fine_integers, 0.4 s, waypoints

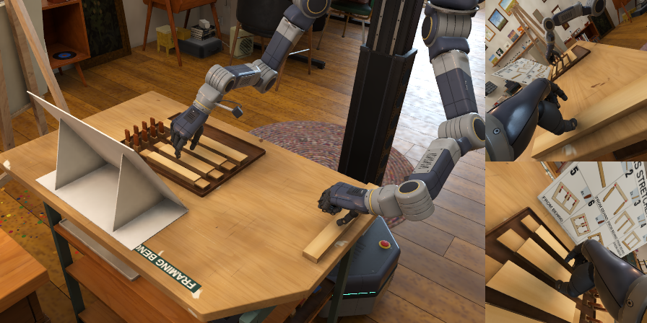R 578 -296 49, 0 -26 -97, 100 0 0, 28, tips 15 17 124, 15 76 125, 6 44 75, -10 40 66, -21 39 60. L 536 177 44, 0 -37 -93, 0 93 -37, 28, tips 15 -17 125, 15 -77 125, 6 -44 74, -10 -40 66, -21 -39 60. Base. Camera 1358 513 778, -66 -50 -56, -62 78 3
57762,-29572,4876,20784,20861,-2730,2753,1470,1714,12398,1536,7570,12542,621,4364,7475,-995,4005,6640,-2094,3911,5966,53564,17658,4407,-11,-30832,5971,2840,1534,-1711,12455,1483,-7746,12523,637,-4356,7419,-974,-3984,6597,-2099,-3885,5984,0,0,0

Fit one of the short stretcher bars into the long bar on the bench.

57847,-29493,2998,20782,20863,-2745,2271,1470,2214,12398,1436,7070,12542,619,4369,7503,-983,4013,6684,-2085,3891,5996,53496,17642,3871,-23,-30793,6032,3492,1434,-1108,12517,1486,-7806,12525,638,-4358,7430,-981,-4071,6496,-2074,-3876,5990,0,-36,-1
